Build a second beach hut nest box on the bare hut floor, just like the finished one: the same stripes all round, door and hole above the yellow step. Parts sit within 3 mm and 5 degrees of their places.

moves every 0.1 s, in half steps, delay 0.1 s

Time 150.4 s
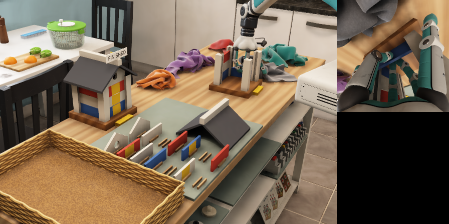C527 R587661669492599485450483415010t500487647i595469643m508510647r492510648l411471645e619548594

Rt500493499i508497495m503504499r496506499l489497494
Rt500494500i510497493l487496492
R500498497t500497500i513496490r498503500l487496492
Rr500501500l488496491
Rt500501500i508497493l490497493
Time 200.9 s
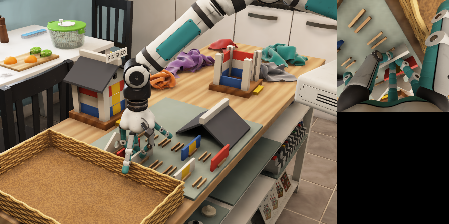C527 R481664502500600500416500555007t500488648i610464632m507509648r493509648l387463629e563541508

Rt500513492i501499499m493491493r508490493l502501501
R503496500t500524484i498500501m487483485r514482486l504501504
R503488500t500530477i495501504m483477479r517477479l506502505
R503476500i493502505m484478480l506502505
R503456500i494502505l506502505
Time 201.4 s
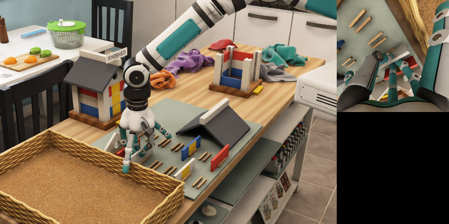C527 R480662502500600500416500555003t500490646i606465635m506508646r494508646l393465634e563540508

R504440502i494502505l506502505
R510436510500504500500i494502504l506502504
R519442526500508500500t500528479i494502504l506502504
R535458555500516500500i497501502l506502504
R552472580500524500500i496502503l507502504
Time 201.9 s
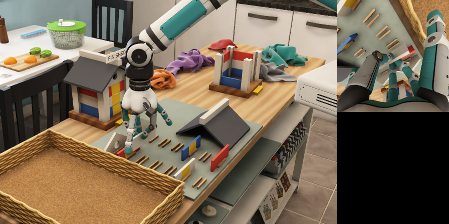C527 R484648508500600500420500560003t500490646i598468641m506508646r495508646l401468640e569528511

R560480592501528499500
R561480591501528499500i497501501
R560480589500528500500i500500499l504501502
R560480589500528500500i500500499l504501502
R559480591501528499500i497501502
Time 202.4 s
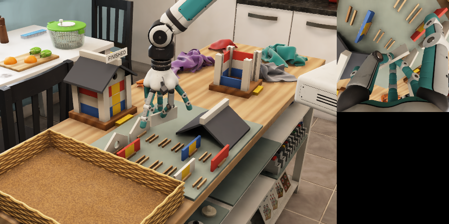C527 R500643533500600500439500579003t500490646i595469642m506508646r495508646l408470644e579516523

R559480591501528499500i494502503l503501501
R559480591500528500500
R560478589500528500500i498501501
R560478589501528499500i499500500m484479480
R559480591501528499500
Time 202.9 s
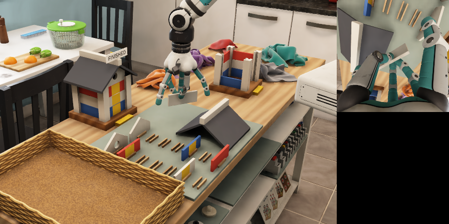C527 R515638558500600500462500593003t500490646i590471645m506508646r495508646l411471645e588508533

R559480591501528499500
R560480592501528499500
R561480591501528499500
R559480591501528501500
R559480591501526501500
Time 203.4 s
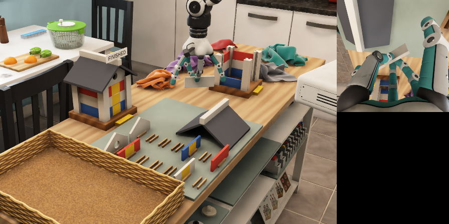C527 R531633584500600500488500599003t500490646i589471645m506508646r494508646l411471645e598505543

R560480589501526499500
R560480589501528499500
R559480591500528500500m484479481r517477479
R559480591500528500500
R560480589501528499500
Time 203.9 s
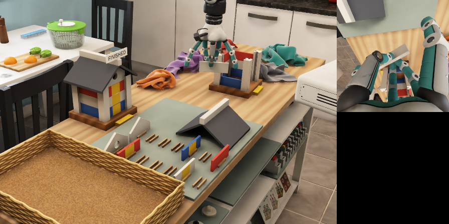C527 R546628608500600500514500599003t500490646i589471645m506508646r495508646l411471645e605504552

R559480591501528499500
R560480589501528499500
R560480589503528500500
R560480589501528501500
R556484585500526500500
